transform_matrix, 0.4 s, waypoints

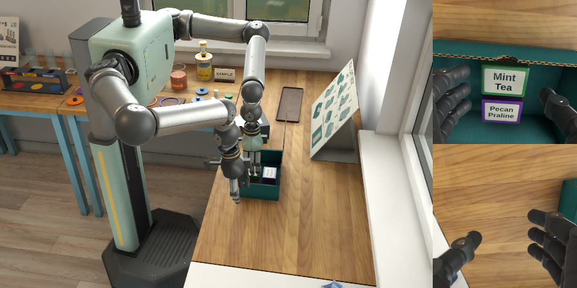R 502 -248 955, 15 3 -99, -14 99 1, 54, tips 0 -36 145, 23 34 147, 0 35 147, -23 35 147. L 490 -5 877, 6 1 -100, -15 99 0, 80, tips 0 49 145, 23 -48 147, 0 -48 147, -23 -48 146. Base. Camera 795 -1232 1913, -28 75 -60, 95 32 -3
right matrix: -0.977 -0.144 0.154 0.502 -0.141 0.989 0.031 -0.248 -0.157 0.009 -0.988 0.955; gripper: 0.054; thumb: 0.000 -0.036 0.145; index: 0.023 0.034 0.147; middle: 0.000 0.035 0.147; ring: -0.023 0.035 0.147
left matrix: -0.987 -0.153 0.059 0.490 -0.153 0.988 0.006 -0.005 -0.059 -0.003 -0.998 0.877; gripper: 0.080; thumb: 0.000 0.049 0.145; index: 0.023 -0.048 0.147; middle: 0.000 -0.048 0.147; ring: -0.023 -0.048 0.146
base: 0.000 0.000 0.000

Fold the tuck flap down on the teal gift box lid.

right matrix: -0.977 -0.144 0.154 0.502 -0.141 0.989 0.031 -0.248 -0.157 0.008 -0.988 0.955; index: 0.023 0.035 0.147
left matrix: -0.986 -0.153 0.061 0.478 -0.152 0.988 0.008 0.054 -0.061 -0.002 -0.998 0.937; gripper: 0.081; thumb: 0.000 0.050 0.145
